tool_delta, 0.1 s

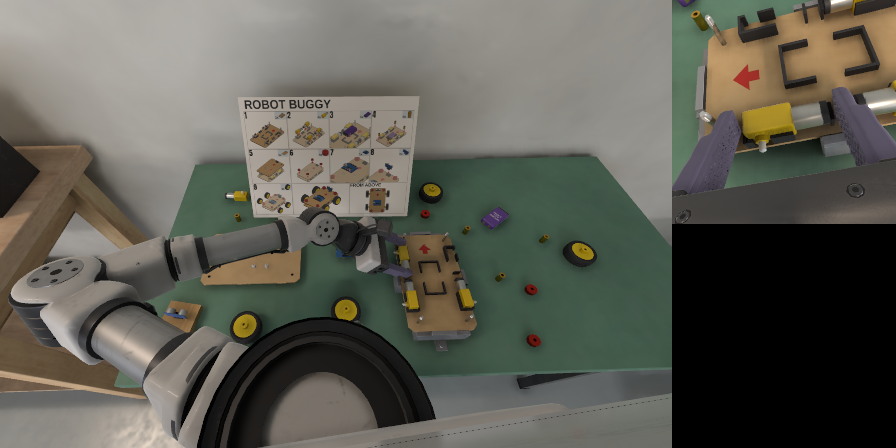R 150 568 317, 82 57 3, 3 0 -100, 70. Base. Head -7 54. Camera 634, 0 81 58, 100 0 0

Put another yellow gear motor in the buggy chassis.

R512500486500500500497 B500500500
